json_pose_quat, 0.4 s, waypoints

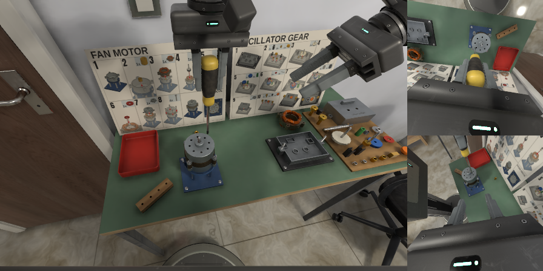R 424 -195 317, 0 71 -71, 100 -1 0, 46. L 416 -10 322, 0 0 -100, -10 99 0, 29. Base. Head 0 50. Camera 126 0 509, 64 0 -77, 0 -100 0
{"right": {"position": [0.424, -0.195, 0.317], "rotation": [0.270, -0.655, -0.651, -0.272], "gripper": 0.046}, "left": {"position": [0.416, -0.010, 0.322], "rotation": [0.000, 0.050, -0.999, 0.000], "gripper": 0.029}, "base": [0.000, 0.000, 0.000], "head": [-0.001, 0.873]}

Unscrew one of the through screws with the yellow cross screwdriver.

{"right": {"position": [0.425, -0.196, 0.316], "rotation": [0.269, -0.656, -0.652, -0.270]}, "left": {"position": [0.437, -0.014, 0.286], "rotation": [0.002, 0.050, -0.999, 0.000], "gripper": 0.000}, "base": [0.000, 0.000, 0.001], "head": [0.000, 0.866]}
